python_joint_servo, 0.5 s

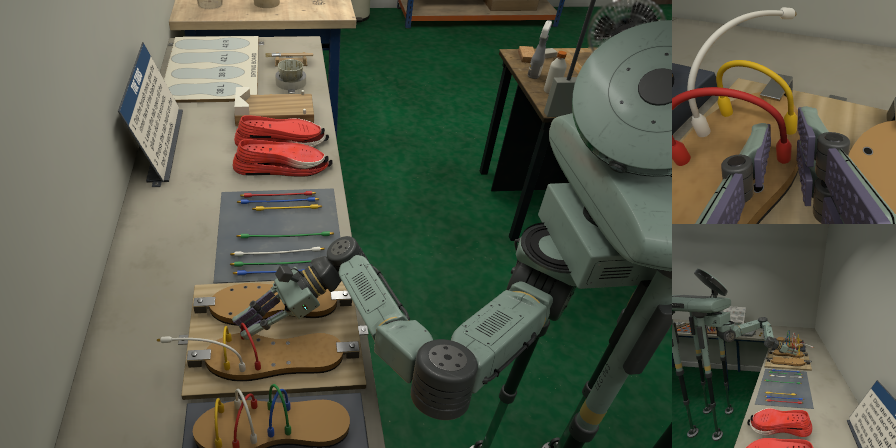R joints -47 100 96 126 -31 -92 78, 810 -29 66, 85 30 -43, 33 -94 -1, 20. Torso joints 607. Base. Camera 736 752 1027, -9 -74 -66, -99 10 3
arm.servo_j([-0.825, 1.753, 1.669, 2.204, -0.547, -1.607, 1.357])
arm.gripper.move(0.020)
torso.move(0.607)
base.move(0.000, 0.000, 0.000)

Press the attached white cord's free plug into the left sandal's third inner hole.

arm.servo_j([-0.852, 1.714, 1.434, 2.200, -0.822, -1.699, 1.267])
torso.move(0.609)
